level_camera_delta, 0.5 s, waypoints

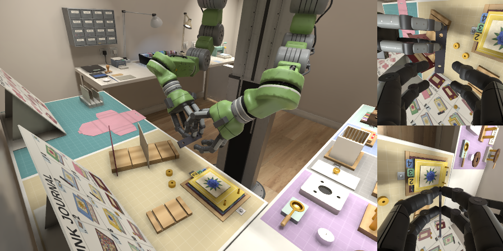R 37 349 566, 48 70 -53, 59 -70 -39, 0, tips 18 -6 147, 18 8 147, -18 7 146, -18 -7 146. L 39 311 492, -59 71 38, 51 70 -50, 35, tips 18 26 147, 18 -25 146, -18 -26 146, -18 26 146. Base. Camera 518, 2 49 87, 100 -5 0

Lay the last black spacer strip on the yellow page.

R501499501500500500500t500515493i500479490m500481491r500518491 L470535521501504500500t500500500i500500500m500500500r500500500 B500500500
